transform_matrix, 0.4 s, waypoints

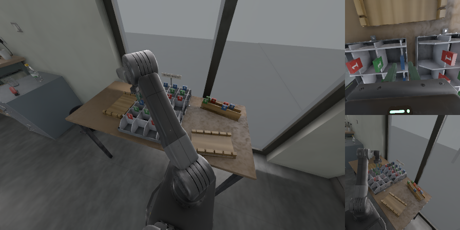R 500 497 137, 0 0 -100, 100 1 0, 31. Base. Head 19 46. Camera -92 29 690, 66 23 -72, 33 -95 0
matrix: -0.010 1.000 0.004 0.500 1.000 0.010 -0.002 0.497 -0.002 0.004 -1.000 0.137; gripper: 0.031
base: 0.000 0.000 0.000
head: 0.332 0.803

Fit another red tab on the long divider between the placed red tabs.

matrix: 0.003 1.000 0.004 0.526 1.000 -0.003 -0.002 0.432 -0.002 0.004 -1.000 0.174
head: 0.331 0.803
